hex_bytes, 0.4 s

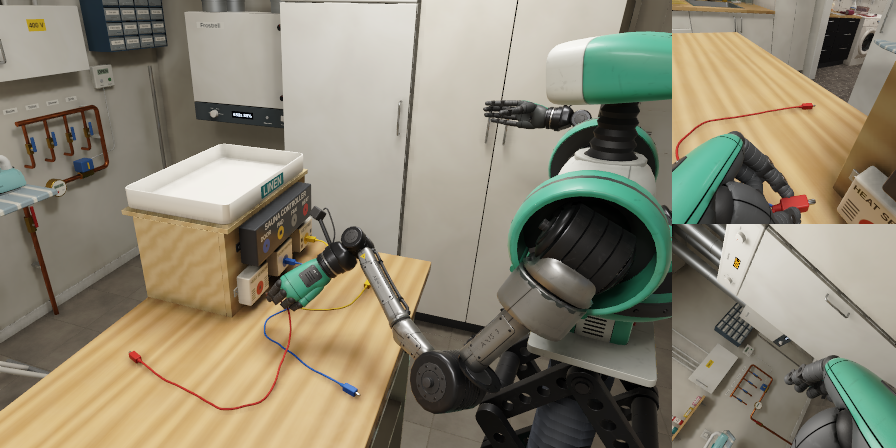R 453 258 1320, -100 2 -3, -3 2 100, 96, tips 15 -12 123, 21 106 124, 4 106 125, -13 107 122, -28 104 102. L -125 578 857, -54 73 41, 60 0 80, 0, tips 15 -36 124, 16 -58 125, 6 -45 63, -10 -42 56, -22 -41 51. Base. Camera 1540, 1 43 91, 100 -1 0

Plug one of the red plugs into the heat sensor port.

80080080080080080000080080080080080080080080080080080080080080080077DB0C8179FC8015C4FFA800800800800800800800800800800800800800800800800800800
